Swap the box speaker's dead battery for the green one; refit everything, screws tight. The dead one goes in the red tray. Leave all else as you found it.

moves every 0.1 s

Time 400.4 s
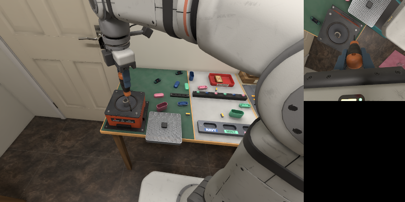C548 R478577339500600500557500418031e534516265 E508548

R515500497500444500500
R511500497500444500500
R508501498500444500500
R505501499500444500500
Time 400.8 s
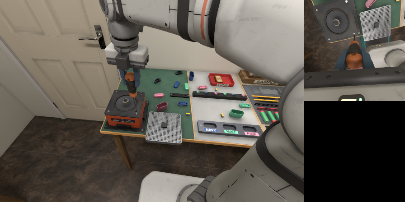C548 R483578338500600500599500484031e537516262 E508548

R503501500500447500500
R501501500500464500500
hold
R500500500500497500500
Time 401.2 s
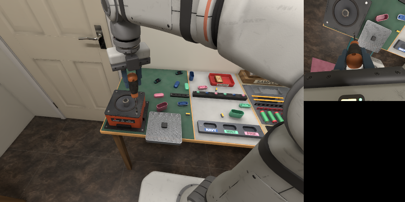C548 R484578338500600500594500535031e537516262 E508548

hold
hold
R499502502
R498505504
R498506504
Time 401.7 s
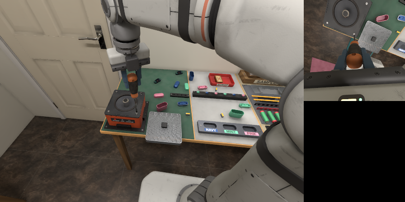C548 R484579338500600500594500535031e537516263 E508548

R499505502
R500504500
R500505499500504501500
R500504500500524500500
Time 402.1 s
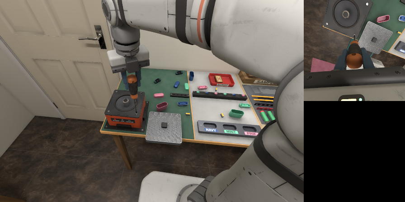C548 R483581339500600500594500535031e536516263 E508548

R499504500500545500500
R498504501499557500500
R498504501500560500500
R498504501500561500500
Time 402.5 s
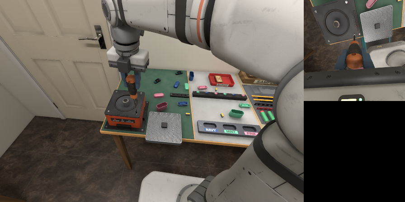C548 R483581339500600500593500463031e536516264 E508548

R498504501500561500500
R498504502500561500500
R498504502500560500500
R499504502500560500500
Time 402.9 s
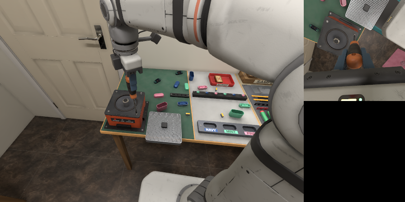C548 R482581339501600500533500405031e536516264 E508548

R500503502500561501500
R500503502500561501500
R500503502500560500500
R500503502500560500500
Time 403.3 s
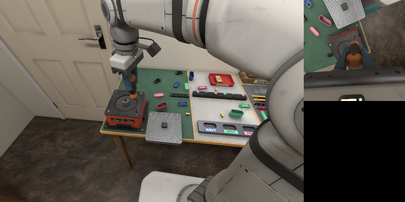C548 R483581340500600500459500409031e535516265 E508548

R501503502501561500500
R501503501501561500500
R501503501501560500500
R501503501501560500500
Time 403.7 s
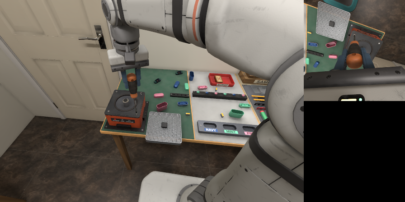C548 R483581340501600499402500481031e535516265 E508548

R501503501501561500500
R501503501501561500500
R501503500501560500500
R501503500501560500500
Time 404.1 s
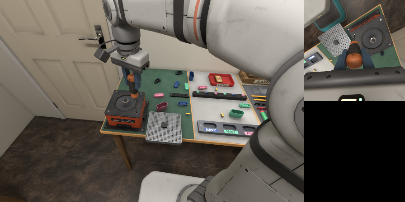C548 R484581340500600499421501562031e536516265 E508548

R501503500501557500500
R501503500501537500500
R500503500501515500500
hold
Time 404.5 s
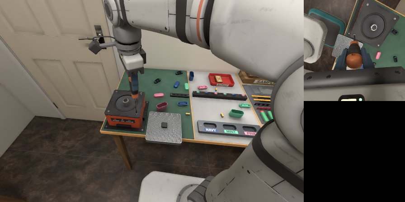C548 R484581340500600499464501593031e536516264 E508548

hold
R500498501
R500494501501496500500
R500493501501476500500
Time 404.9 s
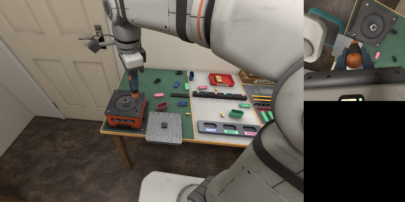C548 R484580340500600500463500593031e536516264 E508548

R499496501500455500500
R499499501500443500500
R499500502500441500500
R499500500500440500500
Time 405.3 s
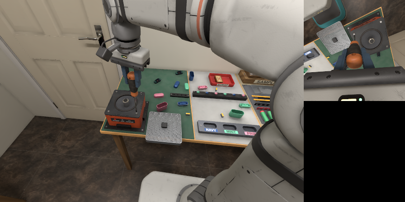C548 R484580340500600500406500535031e536516264 E508548

R498500501500440500500
R498500500500440500500
R499499500500441500500
R499499499500441500500
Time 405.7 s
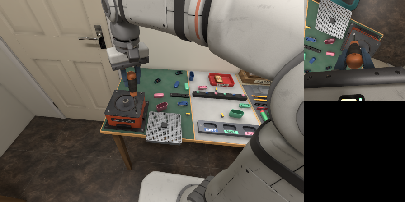C548 R483580340500600500412500452031e536516264 E508548

R498500499500440500500
R499500499500440500500
R499500499500440500500
R500500498500440500500
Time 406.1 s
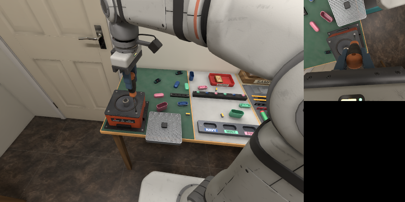C548 R482580340500600500479500402031e536516264 E508548

R500500498500440500500
R500499498500440500500
R500499499500440500500
R501500499500440500500
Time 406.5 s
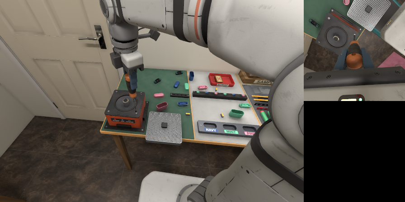C548 R482580339500600499551499414031e536516264 E508548

R501500498500441500500
R502499499500441501500
R502499499500440501500
R502500500500440500500
